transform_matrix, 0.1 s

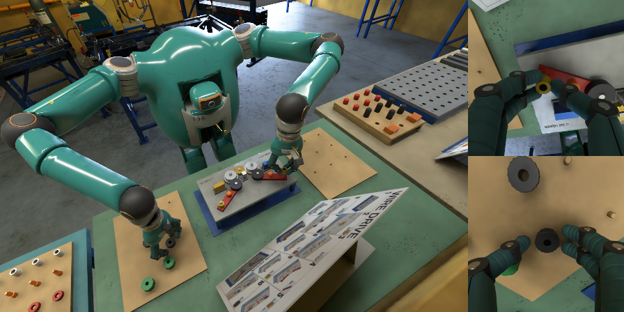R 487 -298 19, 0 0 -100, -72 69 0, 36, tips 0 -27 145, 12 26 147, -12 26 147. L 485 106 110, 0 2 -100, -27 -96 -2, 7, tips 0 12 145, 12 -12 146, -12 -12 147. Base. Camera 809 -193 650, -62 26 -74, 46 89 -7
right matrix: -0.693 -0.721 -0.002 0.487 -0.721 0.693 0.002 -0.298 0.000 0.003 -1.000 0.019; gripper: 0.036; thumb: 0.000 -0.027 0.145; index: 0.012 0.026 0.147; middle: -0.012 0.026 0.147
left matrix: 0.963 -0.269 -0.003 0.485 -0.268 -0.963 0.023 0.106 -0.009 -0.022 -1.000 0.110; gripper: 0.007; thumb: 0.000 0.012 0.145; index: 0.012 -0.012 0.146; middle: -0.012 -0.012 0.147
base: 0.000 0.000 0.000

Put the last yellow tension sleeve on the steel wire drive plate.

left matrix: 0.963 -0.269 -0.002 0.485 -0.268 -0.963 0.023 0.106 -0.009 -0.021 -1.000 0.099; gripper: 0.000; thumb: 0.000 0.003 0.141; index: 0.012 -0.004 0.143; middle: -0.012 -0.004 0.143
